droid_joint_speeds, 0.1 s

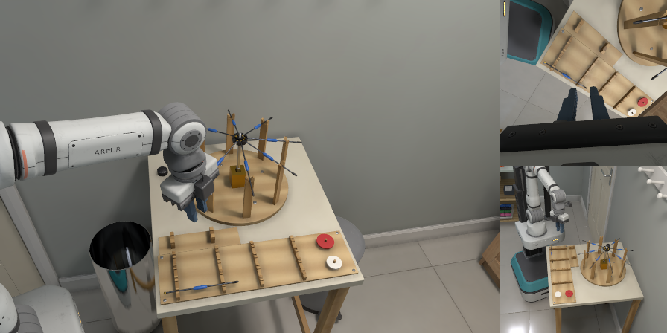R joints -6 -5 108 -1 70 72, 456 37 218, 11 0 -99, 91 41 10, 20. Torso joints 285. Camera 235 -482 880, 40 61 -69, 87 -50 6

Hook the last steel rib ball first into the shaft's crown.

[0.14, -0.30, 0.35, -0.11, -0.28, -0.81, 0.82, 0.000]
